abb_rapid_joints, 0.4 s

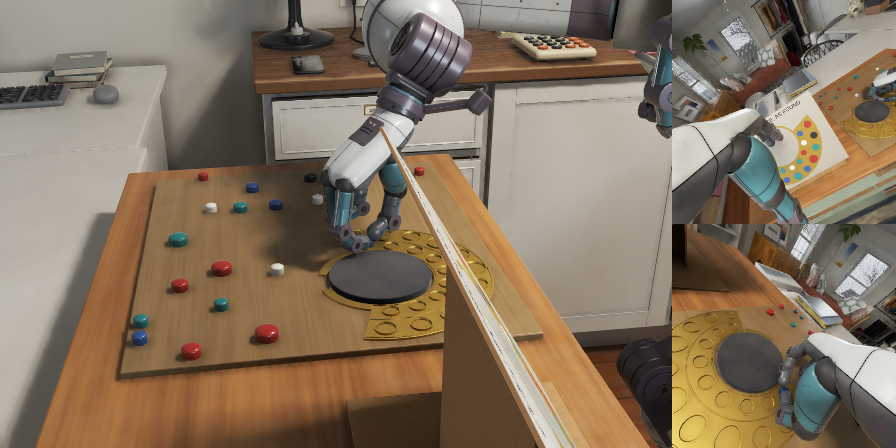R joints 130 28 -91 113 60 -72 66, 711 98 17, 0 1 -100, 91 42 0, 0, tips 22 42 133, 34 69 136, 9 56 79. L joints 42 87 45 115 93 -103 24, 508 527 322, 0 0 -100, -100 0 0, 119, tips 21 14 152, 30 -130 154, 6 -130 154. Torso joints 267. Base. Camera 858 1009 479, -11 -90 -43, -99 13 -2
T_ROB_R: MoveAbsJ [130.1,28.4,-90.6,113.2,59.7,-72.1,65.8], vmax, fine, tool0;
T_ROB_R: g_MoveTo 0.2;
T_ROB_R: Set_thumb [22.2,41.9,133.2];
T_ROB_R: Set_index [33.6,68.6,136.0];
T_ROB_R: Set_middle [8.5,56.2,78.9];
T_ROB_L: MoveAbsJ [41.7,87.2,45.2,115.4,93.5,-102.8,24.0], vmax, fine, tool0;
T_ROB_L: g_MoveTo 119.0;
T_ROB_L: Set_thumb [21.4,13.5,151.9];
T_ROB_L: Set_index [29.9,-129.6,153.6];
T_ROB_L: Set_middle [5.8,-130.1,154.5];
Set_torso [266.9];
Set_base [0.0,0.0,0.0];

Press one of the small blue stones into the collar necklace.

T_ROB_R: MoveAbsJ [131.4,28.6,-90.3,112.9,61.6,-71.9,64.5], vmax, fine, tool0;
T_ROB_R: g_MoveTo 2.7;
T_ROB_R: Set_thumb [24.3,40.9,133.2];
T_ROB_R: Set_index [31.8,71.2,136.3];
T_ROB_R: Set_middle [8.6,56.3,78.8];
T_ROB_L: MoveAbsJ [41.7,87.1,45.2,115.4,93.5,-102.9,24.0], vmax, fine, tool0;
Set_base [0.0,0.1,0.0];
